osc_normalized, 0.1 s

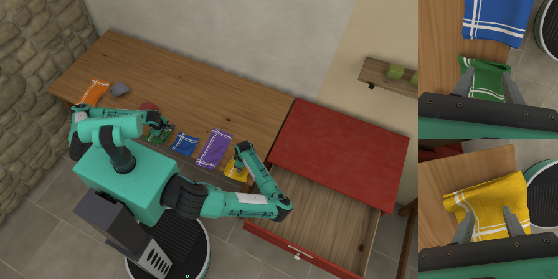R 509 -279 830, -1 0 -100, -100 -1 1, 50. L 479 202 892, 22 -1 -98, -98 -1 -22, 49. Base. Camera -223 -525 2385, 45 27 -85, 47 -88 -4

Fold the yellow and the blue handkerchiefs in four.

[0.001, -0.001, -0.009, 0.000, 0.000, 0.000, 0.09, -0.048, 0.033, -0.009, -0.004, -0.106, 0.000, 0.11, 0.000, 0.000, 0.000]
